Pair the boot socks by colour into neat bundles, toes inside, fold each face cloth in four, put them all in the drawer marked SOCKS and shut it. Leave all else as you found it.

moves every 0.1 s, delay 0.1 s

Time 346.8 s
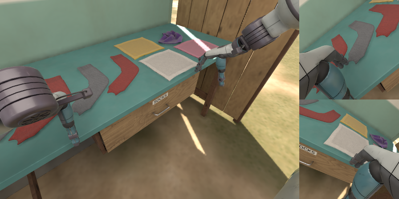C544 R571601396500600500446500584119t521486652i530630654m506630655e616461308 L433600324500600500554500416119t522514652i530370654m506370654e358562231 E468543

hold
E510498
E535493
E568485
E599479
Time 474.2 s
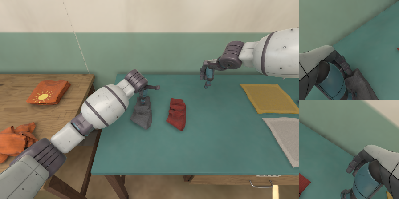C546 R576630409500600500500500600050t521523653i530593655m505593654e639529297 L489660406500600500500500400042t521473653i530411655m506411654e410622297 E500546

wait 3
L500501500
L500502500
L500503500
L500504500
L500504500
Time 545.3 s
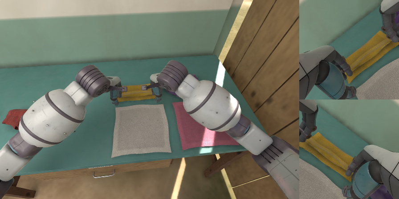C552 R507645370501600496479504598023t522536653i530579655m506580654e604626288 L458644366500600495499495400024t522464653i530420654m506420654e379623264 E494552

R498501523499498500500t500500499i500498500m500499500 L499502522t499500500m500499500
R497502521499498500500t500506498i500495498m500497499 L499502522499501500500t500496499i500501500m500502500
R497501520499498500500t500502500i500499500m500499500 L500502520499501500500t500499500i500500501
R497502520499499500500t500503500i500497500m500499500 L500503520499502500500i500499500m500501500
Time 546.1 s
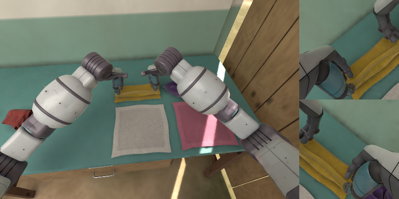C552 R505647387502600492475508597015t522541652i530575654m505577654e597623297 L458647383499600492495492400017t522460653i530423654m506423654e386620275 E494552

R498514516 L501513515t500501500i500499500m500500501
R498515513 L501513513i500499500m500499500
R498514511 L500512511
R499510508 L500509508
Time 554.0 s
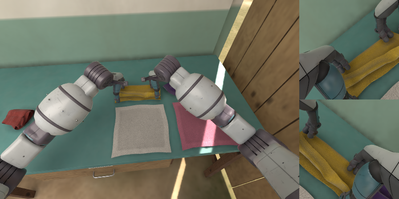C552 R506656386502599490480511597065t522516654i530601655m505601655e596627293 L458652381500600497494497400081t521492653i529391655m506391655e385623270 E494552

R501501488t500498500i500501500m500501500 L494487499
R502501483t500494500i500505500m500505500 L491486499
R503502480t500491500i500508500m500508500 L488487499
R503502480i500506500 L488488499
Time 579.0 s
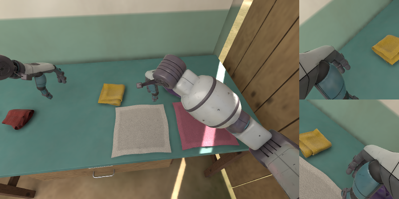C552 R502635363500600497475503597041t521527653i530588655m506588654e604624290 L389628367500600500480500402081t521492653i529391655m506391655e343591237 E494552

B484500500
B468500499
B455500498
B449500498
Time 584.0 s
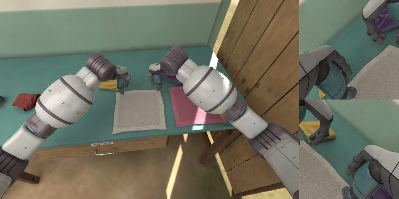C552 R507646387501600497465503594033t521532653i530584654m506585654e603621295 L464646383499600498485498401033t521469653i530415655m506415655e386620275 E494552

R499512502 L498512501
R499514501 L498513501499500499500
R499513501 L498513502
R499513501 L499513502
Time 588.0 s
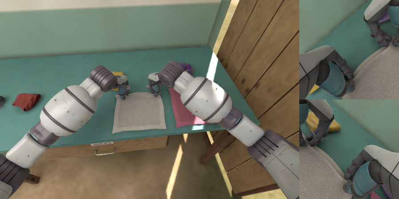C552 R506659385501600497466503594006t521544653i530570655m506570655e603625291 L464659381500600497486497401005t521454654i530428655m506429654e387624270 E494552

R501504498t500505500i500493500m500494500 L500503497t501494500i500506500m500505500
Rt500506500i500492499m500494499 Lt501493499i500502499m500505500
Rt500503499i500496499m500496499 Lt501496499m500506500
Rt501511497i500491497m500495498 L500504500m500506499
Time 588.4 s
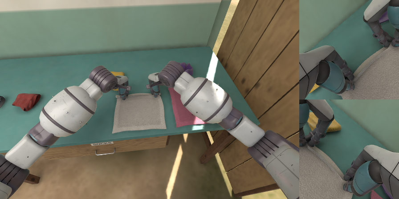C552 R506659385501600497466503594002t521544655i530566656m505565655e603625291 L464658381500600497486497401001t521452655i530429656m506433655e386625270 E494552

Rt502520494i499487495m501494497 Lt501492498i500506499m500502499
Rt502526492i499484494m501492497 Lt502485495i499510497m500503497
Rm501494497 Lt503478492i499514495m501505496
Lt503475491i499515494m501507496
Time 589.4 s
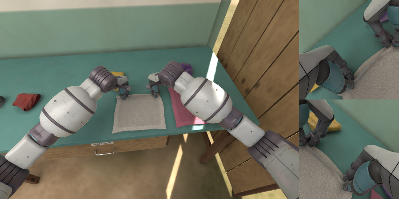C552 R506659384501600497466504594000t522544655i531563655m506561653e603625290 L464658380500600497486497401000t521451654i530431655m506434655e386624270 E494552

R500483495 L500483495
R500482493 L501481493
R501484492 L500484492
R501486492 L501486492
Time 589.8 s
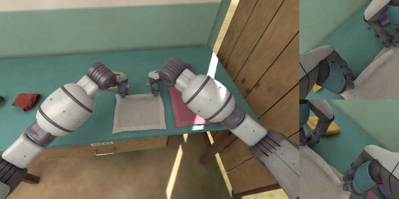C552 R506652382501600497466503594000t522544655i531563655m506560653e605624291 L464651378500600497486497401000t520451654i530431655m506434655e385623270 E494552

R501488491 L500488491
R501489488 L501489488
R501489486 L501490486
R501490484 L502490484
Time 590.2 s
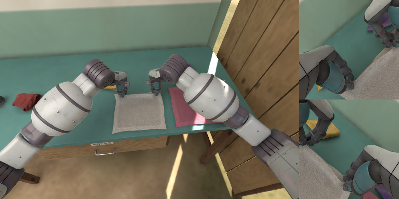C552 R507646377501600497466503594000t522544655i531563655m506560653e606623290 L464646373500600497486497401000t520451654i530431655m506434655e383622269 E494552

R501491483 L501490483
R501493482 L501492482
R502495481 L501494482
R502497481 L501497481e492499492
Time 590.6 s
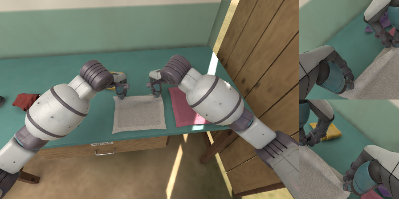C552 R507643371501600497466503594000t522544655i531563655m506560654e608623289 L465642367500600497486497401000t520451654i530431655m506434655e381622267 E494552

R501499482 L502499482
R501501482e507500494 L502501482
R501504481e508500492 L501503481
R502505481 L501505481
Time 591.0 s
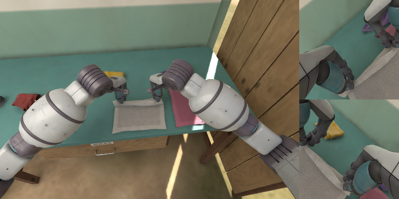C552 R508642363501600497466503594000t522544655i531563655m506560654e611624285 L465641359500600497486497401000t520451654i530431655m506434655e379623263 E494552

R501505481 L502506481
R501507481 L502507482
R501508484 L501508483
R501509486 L501509486
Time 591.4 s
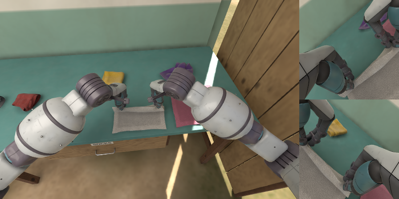C552 R509645354501600497466503594000t522544655i531563655m506560653e615626279 L466644350500600497486497401000t520451654i530431655m506434655e376624256 E494552

R501510488 L501510488
R501512490 L500512490
R501515491 L500515492
R501516493 L501516493
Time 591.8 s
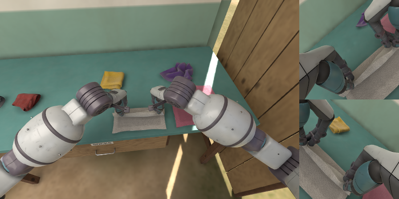C552 R509649349501600497466503594000t522544655i531563655m506560654e616627275 L466649345500600497486497401000t520451654i530431655m506434655e375626252 E494552

R501515495 L501514495
R500511497 L500511497
R500507498 L500508498
L500504499
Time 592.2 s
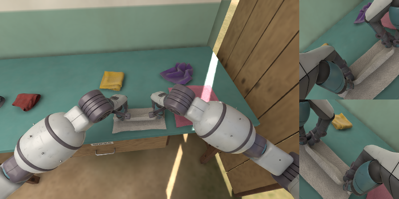C552 R509655347501600497466504594000t522544655i531563655m506560654e617628272 L466654344500600497486497401000t520451654i530431655m506434655e375627249 E494552

R500502500
hold
hold
R500500497i498485494m500496498 L500500497t503478492i500514495
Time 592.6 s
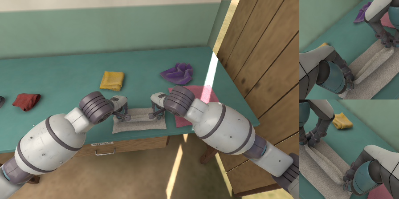C552 R509655347501600497466504594000t522544655i531563655m506560654e617628272 L466655343500600497486497401000t520451654i530431655m506434655e375627249 E494552

R501500494t501515495i498496498m500504500 L501500494t502488495i500506497m500499498
R501500492t500496498i499513500m500513500 L501500492t501508499i500490500m500486500
R501500492t500482499i499526500m500528501 L501500492t501521499i499483500m500476500
R501500493t501479500i500525500 L501500492t501526500i499480500
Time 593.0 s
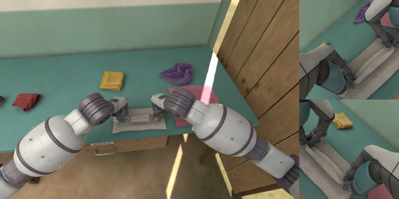C552 R509655345501600497466504594000t521544654i530565656m506565654e618629271 L467654341500600497486497401001t521451653i530430654m506430654e375627247 E494552

R501500493t500484500i500519499m500517501 L501500493t500519500i500485500m500487500e496498497
R501500493t500494500i500507499m500507500 L500500493t500507500i500493500m500496500
R501500493t500499500 L500500493
R500501492 L501500492
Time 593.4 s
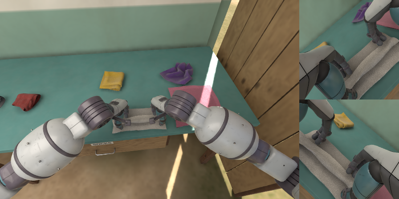C552 R510655342501600497466503594046t522525653i530591654m506590655e619629268 L467655338500600497486497401046t522475653i530409655m506409654e373627245 E494552

R500500492 L501499493
R501500492e504498499 L501500493
R501500493 L501500492
R501500493 L501500492
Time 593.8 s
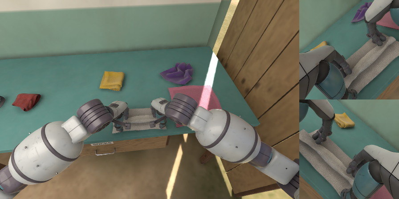C552 R510655338501600497466503594046t522525654i530591654m506591654e621628267 L467654334500600497486497401045t522475653i530409655m506409654e373627243 E494552

R501500493 L501500493
hold
hold
hold
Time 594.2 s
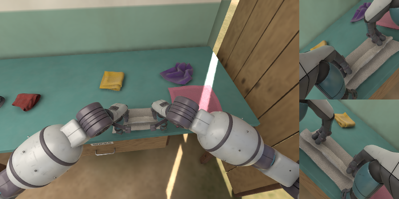C552 R510655336501600497466503594046t522525654i530591654m506591654e621628266 L468654332500600497486497401045t522475653i530409655m506409654e373627243 E494552

hold
R500500499
R500500498 L500500498
R500501496 L500501496
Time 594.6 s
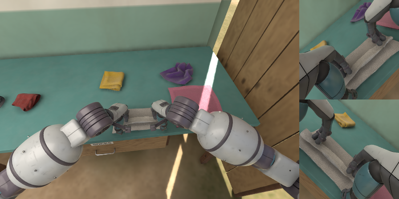C552 R510655336501600497466504594046t522525654i530591654m506591654e621628266 L468654332500600497486497401045t522475653i530409655m506409654e373627242 E494552

R500502494 L500501494
R501502491 L501502491
R501502489 L501502489
R501501488 L501501488
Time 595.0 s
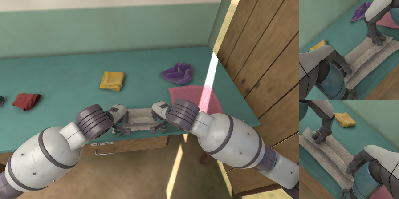C552 R511656333501600497466503594046t522525654i530591654m506591654e622629264 L468655329500600497486497401045t522475653i530409655m506409654e372628240 E494552

R501501488 L501500487
R502501487 L502500487
R502500487 L502500488
R501500488i500499500 L501500489
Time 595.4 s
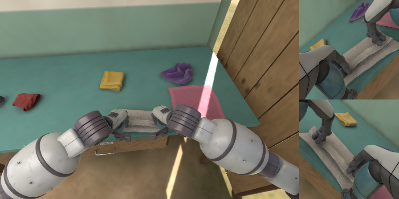C552 R511656328501600497466503594046t522525654i530591654m506591654e624629261 L468655324500600497486497401045t522475653i530409655m506409654e371628237 E494552

R500499491 L501499490
R500498494 L501498493
R501496495 L501496496e497497501
R501493496 L500493496
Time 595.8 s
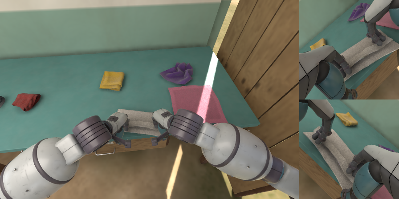C552 R512655324501600497466503594046t522525654i530590654m506591654e625629259 L469654320500600497486497401045t522475653i530409655m506409654e370628235 E494552

R500490497 L500490497
R500488497 L500488497
R500487497 L500487498
R500487498 L500487498
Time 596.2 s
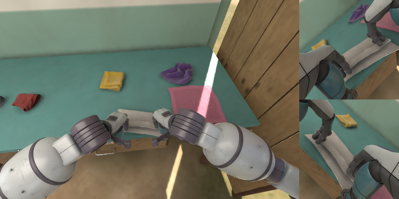C552 R512651323501600497466503594046t522525654i530590654m506591654e624629260 L469650319500600497486497401045t522475653i530409655m506409654e370627237 E494552

R500489499 L501489499
R500492500 L500492500
R500495501 L500496500
Re501498505 L500498500
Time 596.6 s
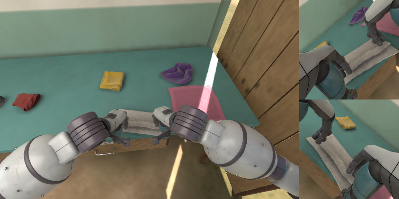C552 R512647322501600497466504594046t522525654i530590654m506591654e624628262 L469646318500600497486497401045t522475653i530409655m506409654e370627238 E494552

R500500500
hold
hold
R499500503500501500500t500505500i500497500m500497500 L499500505500501500500t500496500i500504500m500503500
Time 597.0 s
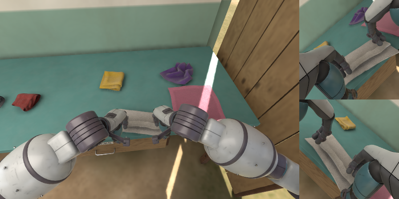C552 R512647322501600497466504594046t522525654i530590654m506591654e624628263 L469645318500600497486497401045t522475653i530409655m506409654e370627239 E494552

R498500507500502500500t500508500i500494500m500493500 L498500512500502500500t500493500i500508500m500507500
R496500513500504500500t500511500i500491500m500490500 L496500520500503500500t500490500i500510500m500510500
R495500516500505500500t500507500i500490500m500489500 L495501524500504500500t500490500i500506500m500511500
R495500517500506500500t500505500i500496500m500495500 L495501525501504500500t500496500i500506500m500505500
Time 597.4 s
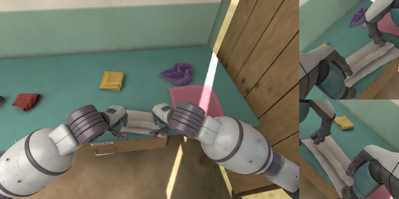C552 R510647327501600496471504596027t522535654i530581654m506581655e620629265 L468646326500600497482497402026t522465653i530419655m506419655e370625242 E494552

R495501516500506500500t500504500i500496500m500496500 L496501523501505500500t500497500i500504500m500504500e496492511
R496501514500506500500t500505499m500499500 L496500521500505500500i500502500m500501500
R497500513501506500500t500501500i500499500 L496500519500504500500t500493498i500505498m500503499
R498501513501506500500t500502499i500499500m500499500 L497501517500504500500t499498500i500501500m500501500
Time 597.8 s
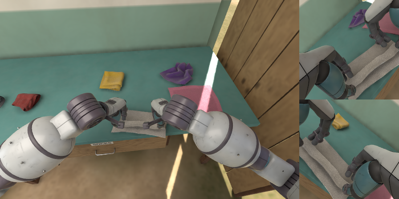C552 R509647332500600496478504598019t522539653i530578654m506578655e616631268 L466646334499600497476497403020t522463653i530422655m506422655e369623246 E494552

R497501512500505500500t499500500 L498502516501504500500t500497499i500503499
R498501511500505500500 L498502515501504499500t500502501i500498501
R499502510501505500500 L498503513500504499500
R499508510 L498508511500502500500
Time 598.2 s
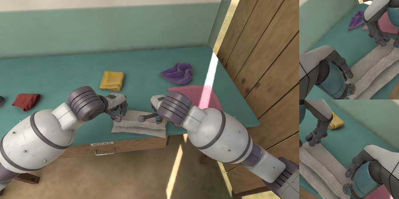C552 R508647338500600496486504599018t521539653i530577654m506577655e611633270 L465647341499600497470497405016t522460653i530424654m506423655e369621249 E494552

R499514509 L500513509
R499517507e501500498 L500517507
R500516505 L500516505
R500513503 L499513503
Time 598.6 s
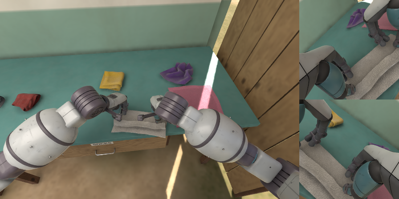C552 R507654341500600497488503599018t521539653i530577654m506577655e610634269 L465653345499600497469497405018t522461653i530423655m506423655e370622249 E494552

R500510502500500500500 L500508501
L500504500
hold
hold
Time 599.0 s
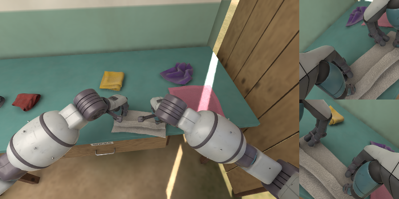C552 R507656342500600497488503599018t521539653i530577654m506577655e610634269 L465655345499600497469497405018t522461653i530423655m506423655e371623249 E494552

hold
R500501500 L500501500
R500502500 L500502500
R500503500 L500502500
L500502500
R500502500 L500503500
